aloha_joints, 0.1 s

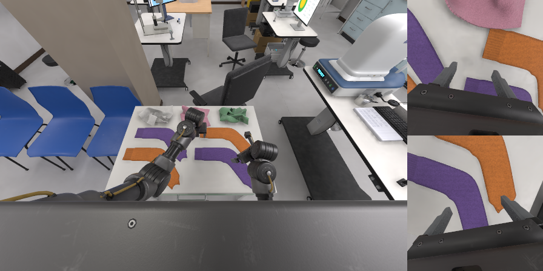R joints -7 -4 -6 122 15 -95 -42, 418 -204 887, 34 13 -93, 51 -86 7, 110. L joints 25 -9 -28 77 3 -97 27, 551 40 867, 14 0 -99, 1 -100 0, 78. Torso joints 871. Base. Camera 119 0 1553, 53 0 -85, 0 -100 0
[0.438, -0.154, -0.491, 1.351, 0.057, -1.687, 0.470, 0.71, -0.122, -0.075, -0.097, 2.132, 0.266, -1.657, -0.737, 1.00, 0.871, 0.000, 0.000, 0.000]

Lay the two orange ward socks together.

[0.435, -0.151, -0.499, 1.354, 0.058, -1.679, 0.475, 0.67, -0.110, -0.020, -0.176, 2.127, 0.420, -1.662, -0.796, 1.00, 0.872, 0.000, 0.000, 0.000]
